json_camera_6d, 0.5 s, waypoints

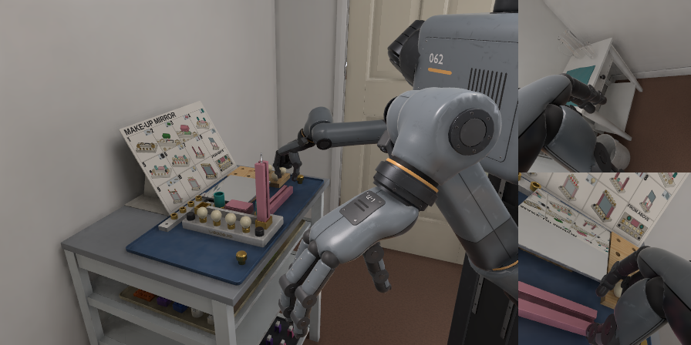R 93 8 1252, 1 92 38, -77 -24 59, 20, tips 17 21 124, 26 72 125, 6 44 75, -13 40 67. L 91 141 443, 4 92 38, 96 -14 24, 96, tips 17 13 122, 29 -106 123, 6 -107 125, -18 -107 121. Camera 1346, -4 -92 -38
{"right": {"position": [0.093, 0.008, 1.252], "rotation": [-0.641, 0.295, -0.708, -0.767, -0.240, 0.595], "gripper": 0.020, "thumb": [0.017, 0.021, 0.124], "index": [0.026, 0.072, 0.125], "middle": [0.006, 0.044, 0.075], "ring": [-0.013, 0.040, 0.067]}, "left": {"position": [0.091, 0.141, 0.443], "rotation": [-0.278, -0.358, 0.891, 0.960, -0.142, 0.242], "gripper": 0.096, "thumb": [0.017, 0.013, 0.122], "index": [0.029, -0.106, 0.123], "middle": [0.006, -0.107, 0.125], "ring": [-0.018, -0.107, 0.121]}}

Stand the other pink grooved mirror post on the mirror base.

{"right": {"position": [0.095, 0.024, 1.263], "rotation": [-0.664, 0.300, -0.685, -0.748, -0.267, 0.608], "gripper": 0.020, "thumb": [0.017, 0.022, 0.124], "index": [0.026, 0.071, 0.125], "middle": [0.006, 0.044, 0.075], "ring": [-0.013, 0.040, 0.068]}, "left": {"position": [0.091, 0.141, 0.443], "rotation": [-0.279, -0.358, 0.891, 0.959, -0.142, 0.243], "gripper": 0.096, "thumb": [0.017, 0.013, 0.122], "index": [0.029, -0.106, 0.123], "middle": [0.006, -0.107, 0.125], "ring": [-0.018, -0.107, 0.121]}}
